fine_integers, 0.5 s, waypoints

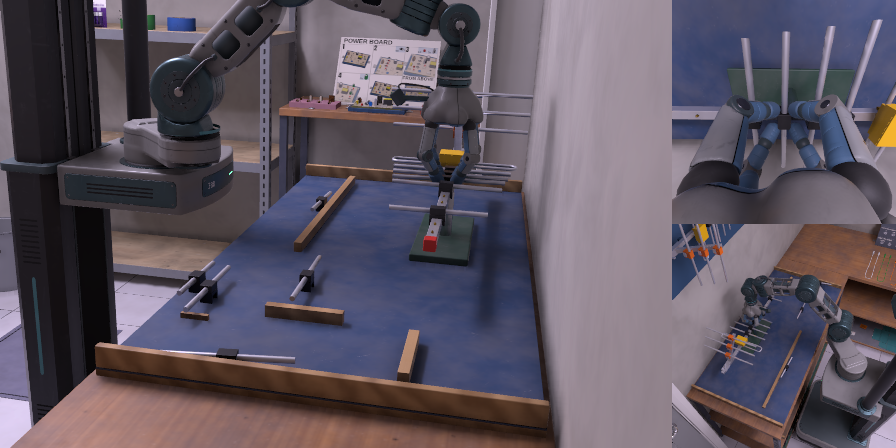R 637 -60 140, 1 0 -100, 71 71 1, 24, tips 0 -20 157, 21 0 157, 0 22 157, -22 0 157. Base. Camera 696 -1387 445, -18 94 -29, 98 20 3
63670,-5997,13962,11993,28957,72,2354,0,-2041,15718,2114,0,15725,0,2212,15688,-2176,0,15655,0,0,0

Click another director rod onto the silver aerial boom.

63665,-6010,12581,12003,28998,39,829,0,-1273,15406,933,0,15205,0,1031,15179,-1115,0,15184,-2,0,4
